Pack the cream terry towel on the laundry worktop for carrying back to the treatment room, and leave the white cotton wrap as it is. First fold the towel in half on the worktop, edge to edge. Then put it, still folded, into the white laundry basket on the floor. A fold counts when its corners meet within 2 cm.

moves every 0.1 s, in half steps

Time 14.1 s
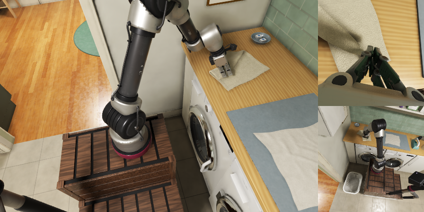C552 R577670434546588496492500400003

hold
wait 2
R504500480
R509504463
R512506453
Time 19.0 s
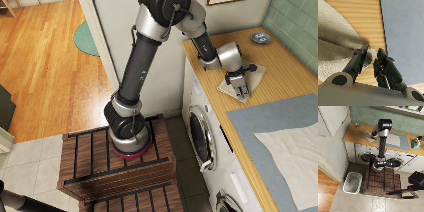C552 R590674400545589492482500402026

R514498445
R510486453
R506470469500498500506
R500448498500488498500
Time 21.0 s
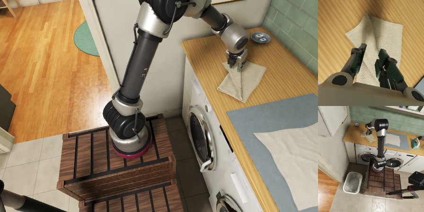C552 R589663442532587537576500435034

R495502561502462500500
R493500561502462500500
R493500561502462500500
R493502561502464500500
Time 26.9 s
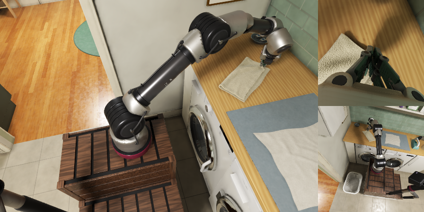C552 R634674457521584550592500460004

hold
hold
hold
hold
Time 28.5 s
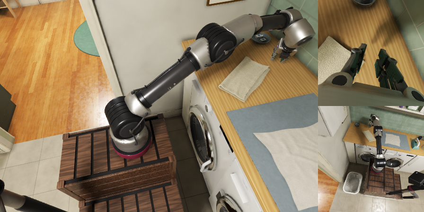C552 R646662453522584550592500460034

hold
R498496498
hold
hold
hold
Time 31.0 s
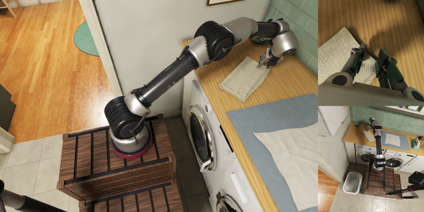C552 R636676458513584553597500475034

R506482496
R512462495
R519440492
R521432492
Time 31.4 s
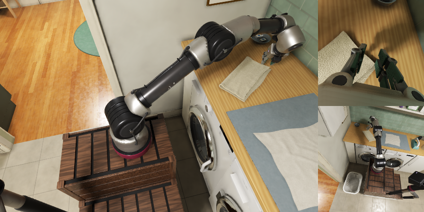C552 R639668457513584552597500475034

R519440492
R513456493
R508474495
hold
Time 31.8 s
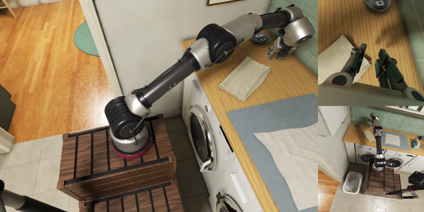C552 R642661456513584552597500475034

hold
hold
R496516498502504498500
R496534498502508498500
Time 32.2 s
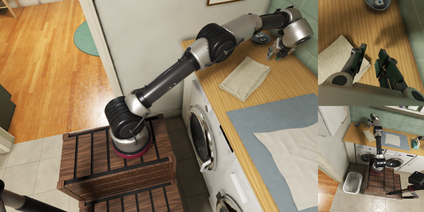C552 R641664456515584553596500474034

R496538498502508500500
R498528496
R498524496
R498524498
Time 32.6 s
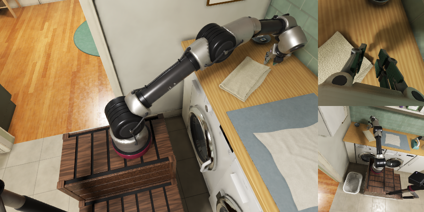C552 R641671456516583553596500471034

R498526498
R496524498500500500492
R494512498
R490500499500500500484
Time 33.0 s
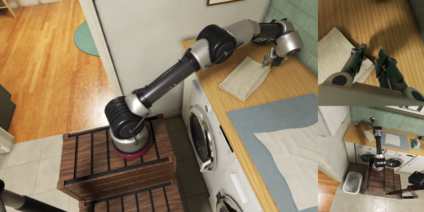C552 R641675457516583553596500471033

R486494501
R486496501500500500490
R488496501500500500492
R488496501
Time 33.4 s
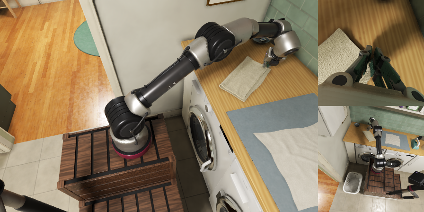C552 R638675457516583553596500471010

hold
hold
R498496496
R498496496500500500495
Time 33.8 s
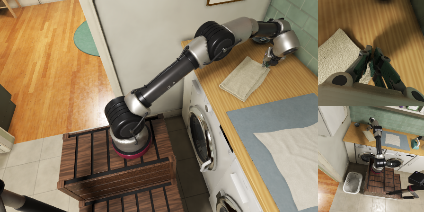C552 R638675457516584553596500471006

R498496498500500500495
hold
hold
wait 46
R496484498
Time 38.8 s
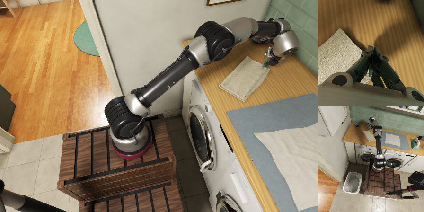C552 R638675457516584553596500471003

R492464503
R494442502
R502430498
R515446487
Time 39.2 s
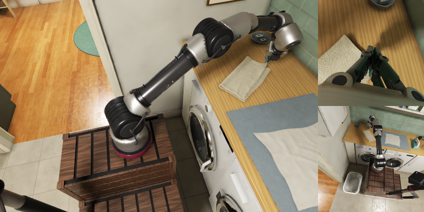C552 R637666458516584553596500471003

R528486476
R530524473
R520536480
R507528489502500498500
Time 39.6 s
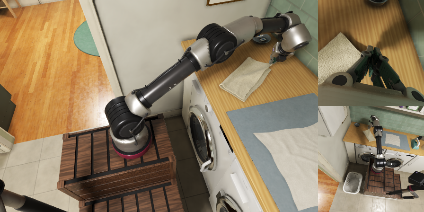C552 R643668454515584553596500471003

hold
hold
hold
hold
hold
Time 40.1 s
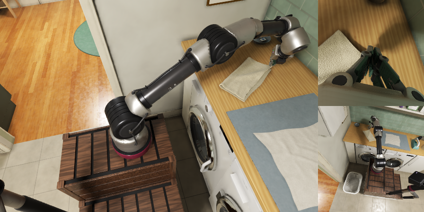C552 R643670453516583553596500471003

R500504496500510500500
R502510494500520500500
R502514494500524500500
R502512494500522500523
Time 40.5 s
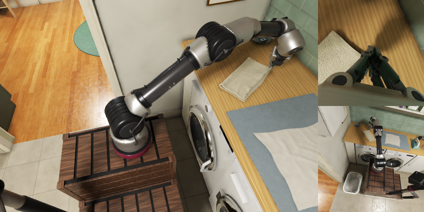C552 R643673453522583550591500459003

R500506496500514500500
hold
hold
hold
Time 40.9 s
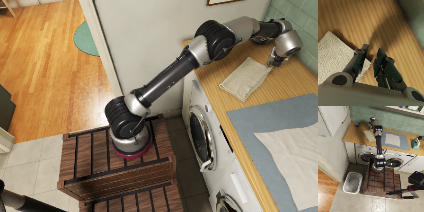C552 R644673453525583549589500455026

hold
R500496496
R506500496
R514502495
R520504494
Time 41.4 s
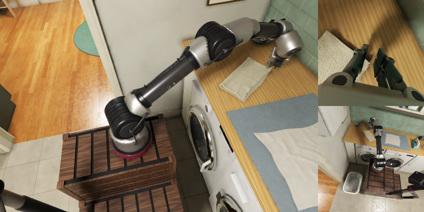C552 R645674452525583549589500455026

R521500492
R521484490
R521464488500500500505
R509448491
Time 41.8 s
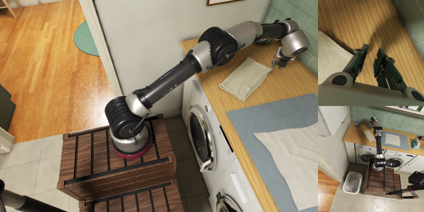C552 R650672451524584549589500455026

R498446496502500500508
R492448501
R492458501
R494474500
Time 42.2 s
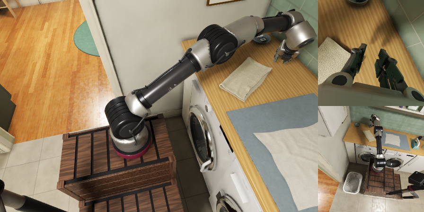C552 R649662451525583550589500455034

hold
hold
hold
R498496496
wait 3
R474514506498492500500
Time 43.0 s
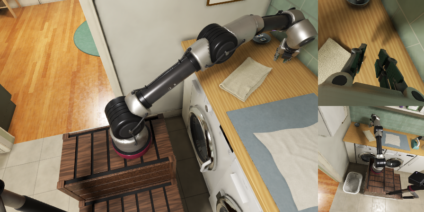C552 R649661451524583550589501455034

R451532514498482500500
R439540517500478500500
R445538513500478500500
R464534507500484500500
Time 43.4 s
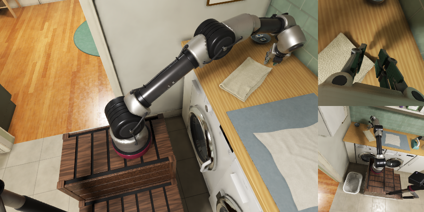C552 R639669454518583552595500468034

R488530501
R506530496
R508526495500500500490
R500514496
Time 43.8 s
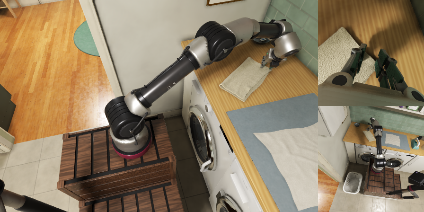C552 R638676455516584553596500471034

R492502499500500500490
R488500501500500500490
R488500501500500500490
R490500501
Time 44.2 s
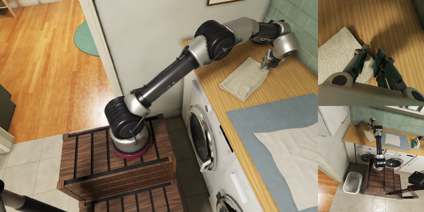C552 R637676455516584552596500471023

hold
R502500498500500500510
R506500496500500500520
R510500495
